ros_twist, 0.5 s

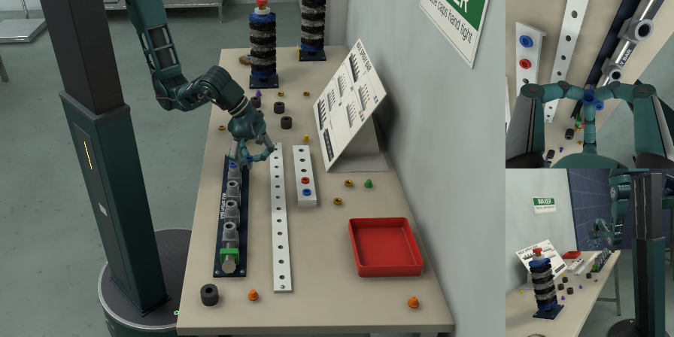R 103 -419 137, 1 -1 -100, -65 76 -1, 19, tips 0 -19 135, 15 9 135, -15 9 135. Base. Camera -594 -1270 895, 52 63 -58, 75 -66 -3

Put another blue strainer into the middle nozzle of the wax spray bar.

twist: {linear: {x: -0.095, y: 0.016, z: -0.029}, angular: {x: 0.00, y: 0.00, z: 0.00}}
gripper: {position: 0.004}
thumb: {thumb_x: 0.000, thumb_y: 0.000, thumb_z: 0.000}
index: {index_x: 0.000, index_y: 0.000, index_z: 0.000}
middle: {middle_x: 0.000, middle_y: 0.000, middle_z: 0.000}
cmd_vel: {linear: {x: 0.000, y: 0.000}, angular: {z: 0.000}}
